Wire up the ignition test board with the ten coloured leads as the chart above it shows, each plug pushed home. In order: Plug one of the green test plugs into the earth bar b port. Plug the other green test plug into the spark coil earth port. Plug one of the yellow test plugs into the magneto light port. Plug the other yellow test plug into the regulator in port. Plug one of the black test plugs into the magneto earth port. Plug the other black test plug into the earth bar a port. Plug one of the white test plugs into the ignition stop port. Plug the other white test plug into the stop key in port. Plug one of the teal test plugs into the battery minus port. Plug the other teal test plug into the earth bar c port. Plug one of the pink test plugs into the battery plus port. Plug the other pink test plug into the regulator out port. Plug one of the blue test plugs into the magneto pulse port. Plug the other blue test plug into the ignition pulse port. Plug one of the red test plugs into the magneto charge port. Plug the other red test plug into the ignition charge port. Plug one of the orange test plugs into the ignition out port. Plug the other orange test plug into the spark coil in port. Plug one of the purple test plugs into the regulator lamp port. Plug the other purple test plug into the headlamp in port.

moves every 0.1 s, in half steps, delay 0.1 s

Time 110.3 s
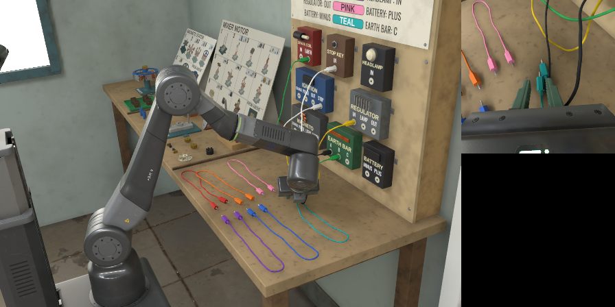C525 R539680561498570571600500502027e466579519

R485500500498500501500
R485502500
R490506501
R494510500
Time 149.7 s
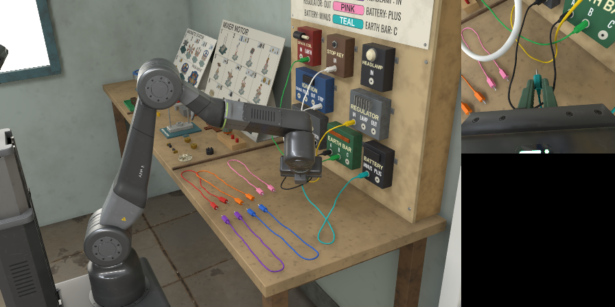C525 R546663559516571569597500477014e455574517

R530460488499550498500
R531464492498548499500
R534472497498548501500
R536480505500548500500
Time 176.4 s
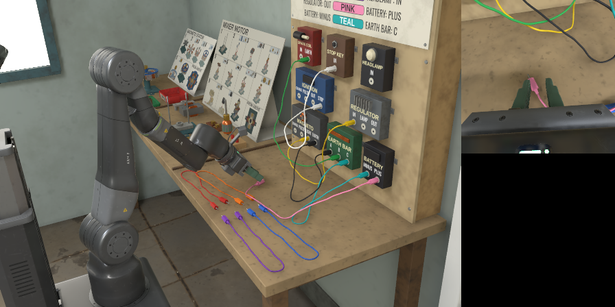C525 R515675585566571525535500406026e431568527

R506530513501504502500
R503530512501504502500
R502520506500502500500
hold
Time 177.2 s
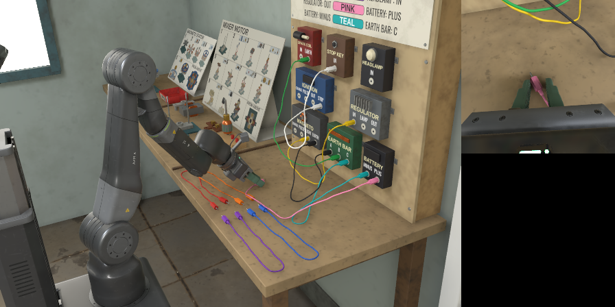C525 R516681588566571523533500406026e437570533

hold
hold
hold
hold
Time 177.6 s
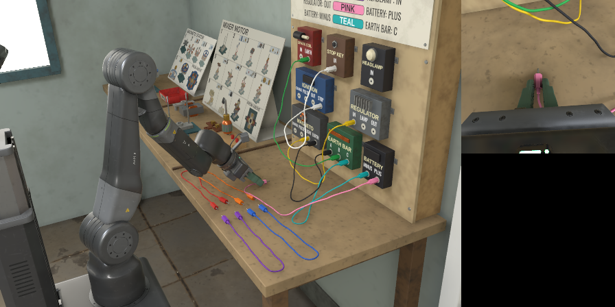C525 R516682588566571523533500406014e437570533

hold
hold
hold
R500472492
R506446482
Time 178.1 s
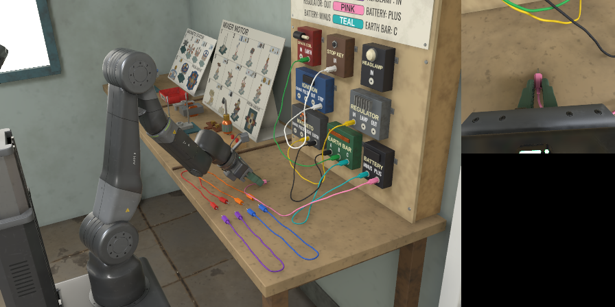C525 R516682588566571523533500406014e437570533

R513432455500498500500
R522434426
R531448407499498498500
R538462403
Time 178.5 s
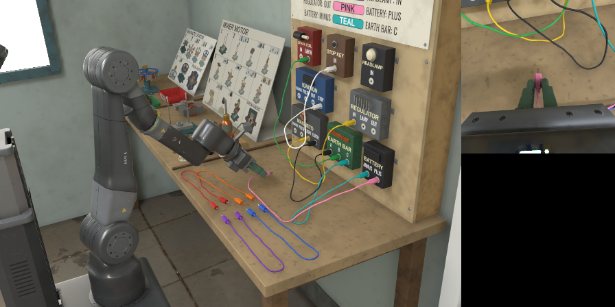C525 R519668579566571524534500406014e427566523

R542466416498498501500
R545466434
R554460444
R567448447498498501500
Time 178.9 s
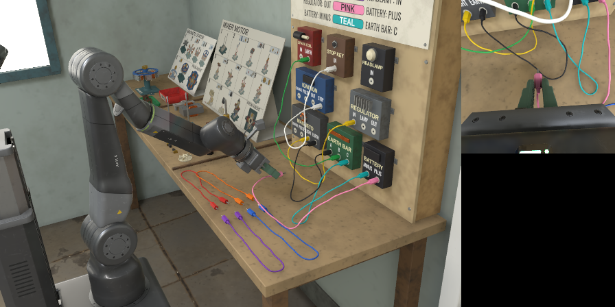C525 R528661561566571526536500407014e422565517

R575440453
R582436460500496500500
R586434465
R589432470500498500500
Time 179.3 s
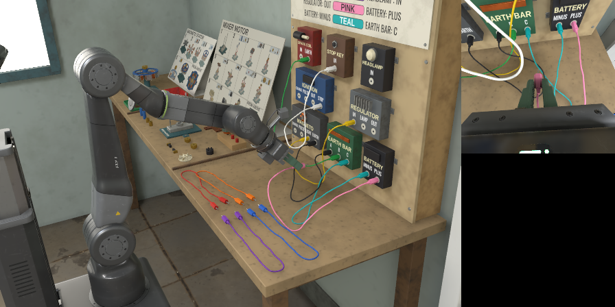C525 R544648550565571527538500407014e425566516

R590432474499496498500
R591434478499496498500
R589442483
R578452492500498500500
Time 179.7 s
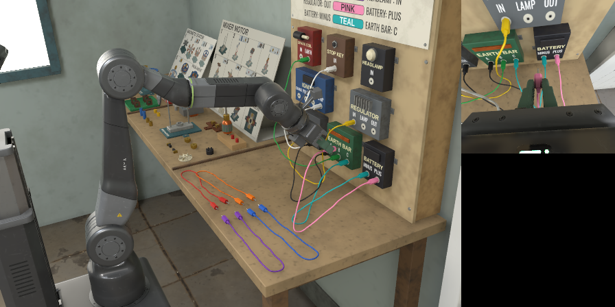C525 R564634544564571529540500409014e437568518

R566466499
R549480506499498498500
R531490506
R511494503
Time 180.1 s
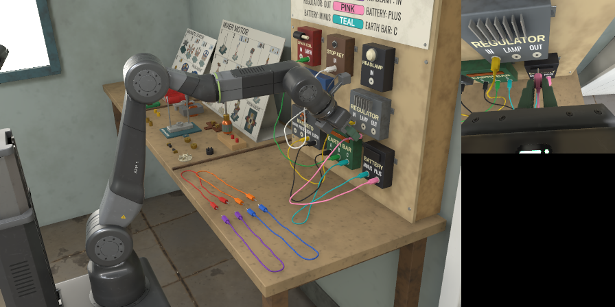C525 R579626544564571529542500409014e450572520

hold
R498498501
hold
hold
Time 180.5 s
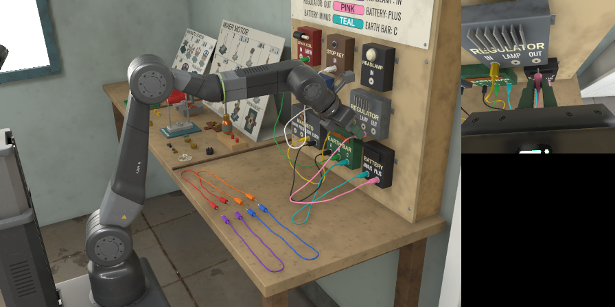C525 R581626544564571530542500409014e451572520

hold
R496498499
R494498500
hold
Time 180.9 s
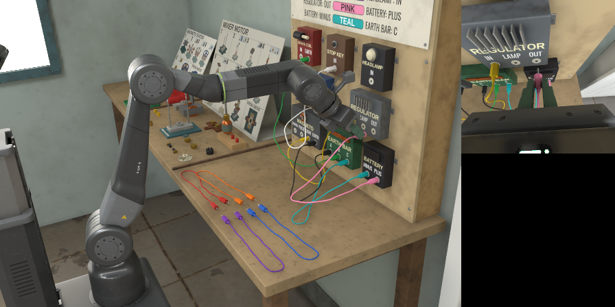C525 R581626544564571530542500409014e451572520

hold
hold
hold
R500498500
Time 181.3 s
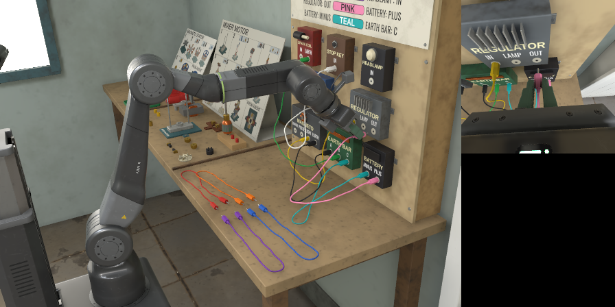C525 R581626544564571530542500409014e451572520

R505498503
R507498504
R507498504500498500500
R507498504
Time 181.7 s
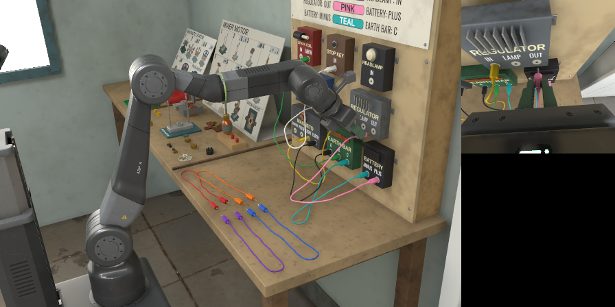C525 R582626545564571529542500409014e452573521

R507498504
R508498506
R507498504
R509498504
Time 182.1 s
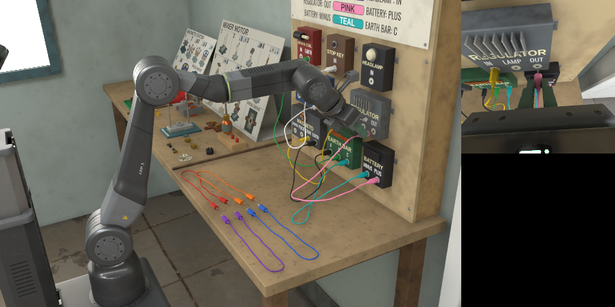C525 R584626546564571530543500410014e454574521

R509498504
R509500504
R510500506
R512500505
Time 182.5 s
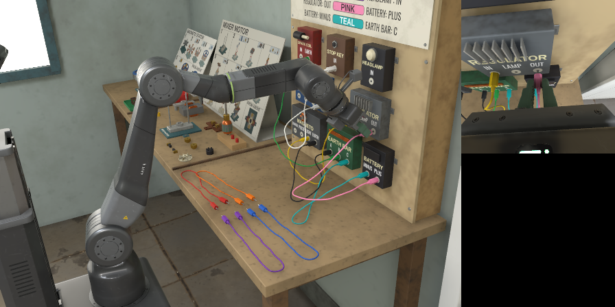C525 R586626547563571530543500410014e456575522

R512500505
R517500508501500498500
R519500509501500496500
R519500509
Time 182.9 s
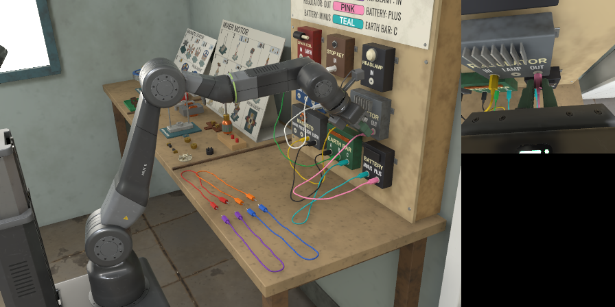C525 R587626547563572530543500410014e458576523

R519500509
R524502512503500495500
R528502513
hold
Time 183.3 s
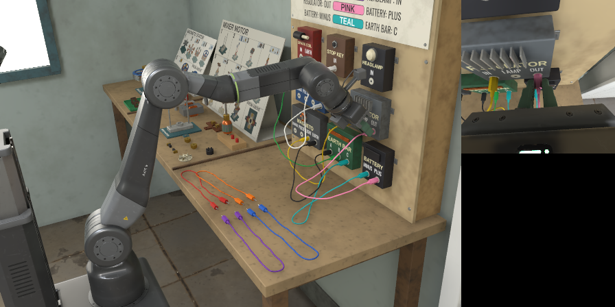C525 R588626548562572530543500410014e460576523

R505504503500500500500
hold
hold
hold
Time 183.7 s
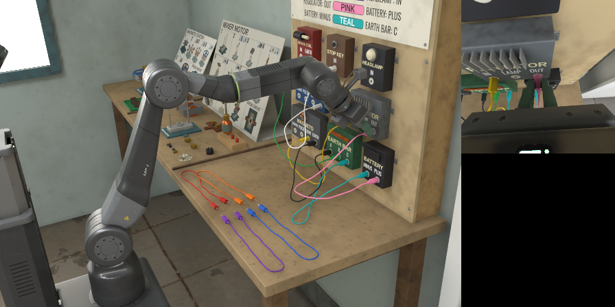C525 R588626548562573530543500410014e459576523

hold
hold
hold
hold
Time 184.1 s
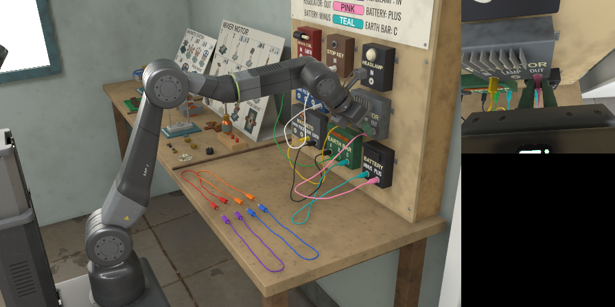C525 R588626548562573530543500410014e460576523

hold
R507502504501500496500
R510502506502500493500
R512502507
R515502509
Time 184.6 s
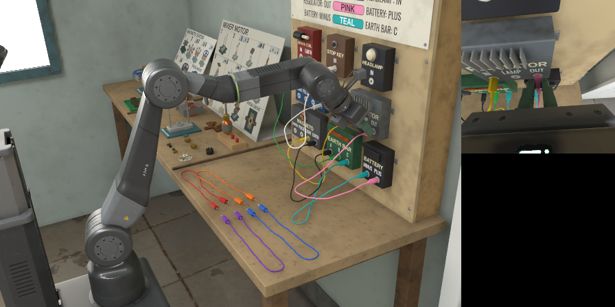C525 R588626548563572530543500410014e459576523

hold
hold
R508502506
R502502501
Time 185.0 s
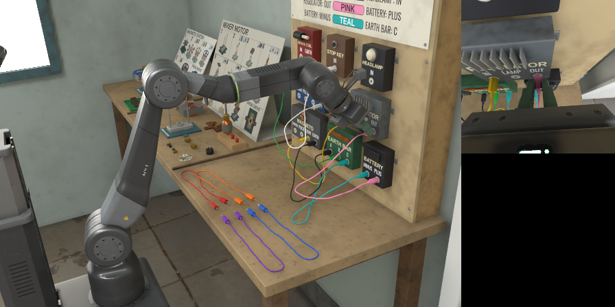C525 R588626548563572530543500410014e459576523

R498502501
R498502501501500498513
R498502501
hold
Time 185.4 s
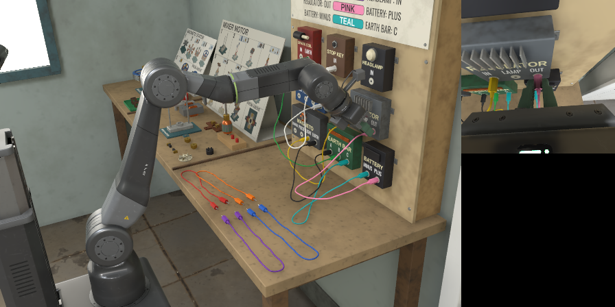C525 R588626548564571530543500410015e458576523

hold
R493494498
R484488494
R470480487
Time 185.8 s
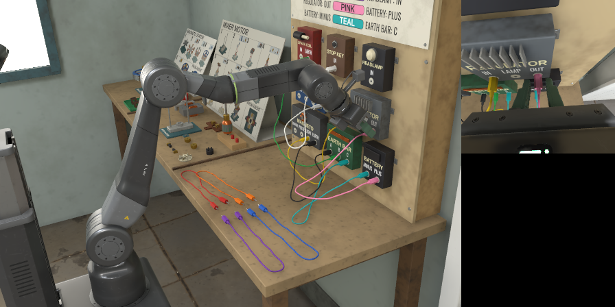C525 R588626548564571530543500410027e458575523

R451470478497500503500
R432464468496500507500
R407472461493494514500
R389488457491484519500
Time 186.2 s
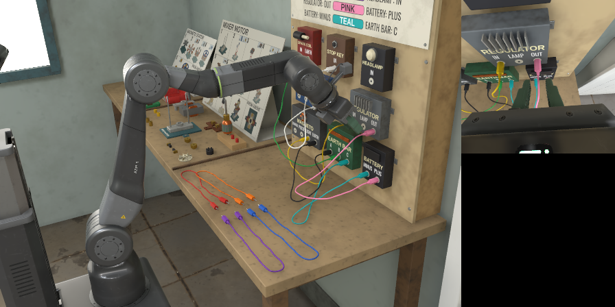C525 R575620542561574529543500410027e449571520

R385512464491466515500
R390534473496452507500
R397544480499446502500
R405546484500444500500
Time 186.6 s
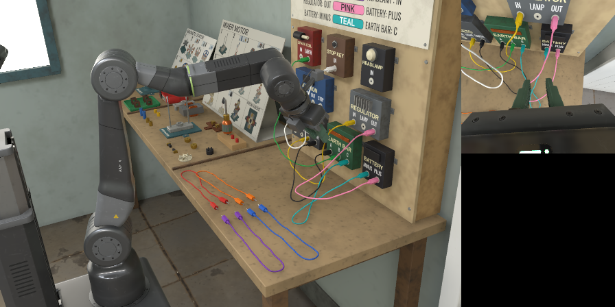C525 R551624535546580540566500425027e433567514

R408548487502444499500
R410550487504444499500
R413552490506444498500
R417558493506446498500
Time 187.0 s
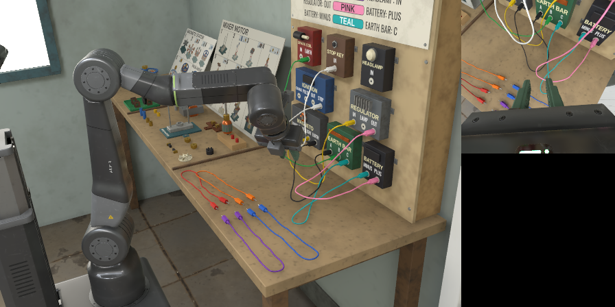C525 R531634532526578557591499458027e426566511

R423570498506446500500
R431580504508446500500
R447594518508446500500
R460604529509450502500
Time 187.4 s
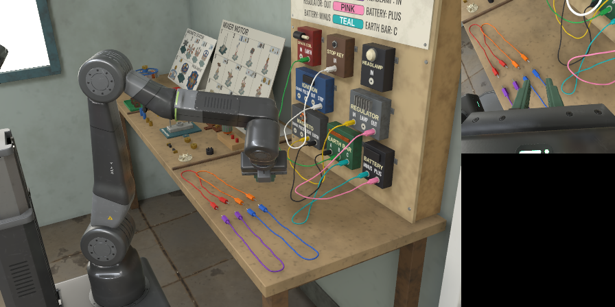C525 R515650532502574567600499498027e429566510

R471600532507456502500
R479584528506462500500
R483562523502472501500
R488544516500480500500
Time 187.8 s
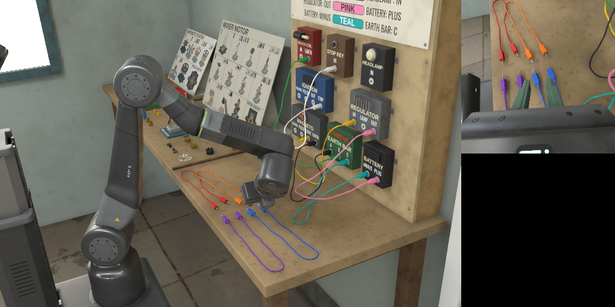C525 R510671538479571568596500529027e447570510

R492522508500490500500
R497506503500496500500
hold
hold
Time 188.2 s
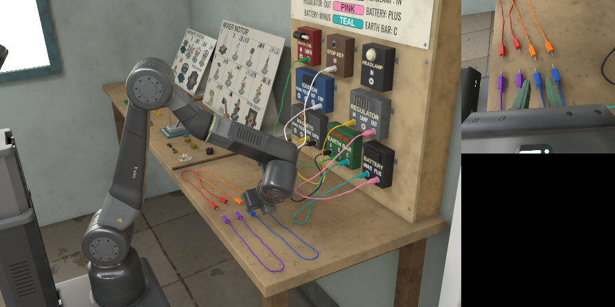C525 R509675540474571566593500536027e453573512

R494512510500502500500
R491526519500504500500
R490528517
R492522510
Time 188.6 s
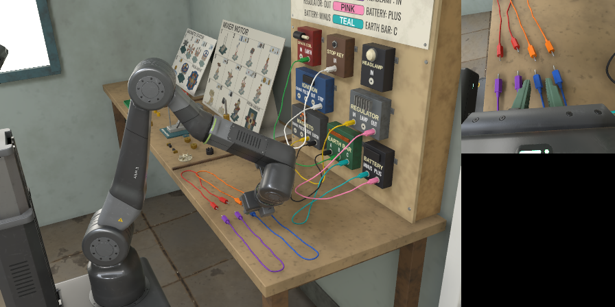C525 R507679543475570566594500535027e454573512

R495512505
hold
hold
R500498500499502498474
hold
